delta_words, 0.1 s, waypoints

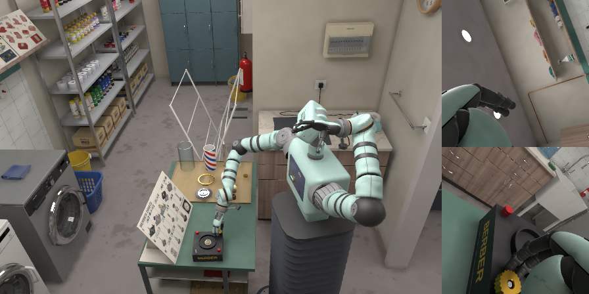R -86 1405 1243, 0 100 0, -53 0 -85, 27, tips 13 19 105, 20 59 105, 5 58 105. L 238 629 921, -71 21 -67, 68 44 -58, 81, tips 13 10 103, 18 -89 104, 3 -90 105. Base. Camera 2340, -3 57 82, 100 6 0

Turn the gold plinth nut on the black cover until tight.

R down 1 cw 2 close 3t500499500i500495500m501500500 L right 0 tipaway 0t500500500i500500500 B500500500
